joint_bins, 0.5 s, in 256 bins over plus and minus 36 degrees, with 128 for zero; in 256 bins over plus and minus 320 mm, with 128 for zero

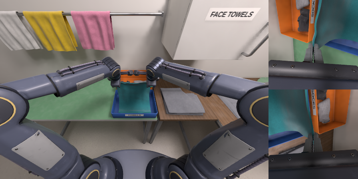R joints -21 17 10 95 -43 54 -44, 519 -96 223, 53 0 -85, 85 -1 53, 3. L joints -18 17 12 96 -44 54 -45, 520 107 223, 53 0 -85, -85 0 -53, 3. Torso joints 387. Base. Head 0 45. Camera 53 0 623, 71 0 -71, 0 -100 0

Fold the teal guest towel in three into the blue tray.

136 151 124 113 128 120 121 1 135 151 124 112 127 121 121 8 128 128 128 128 128 128
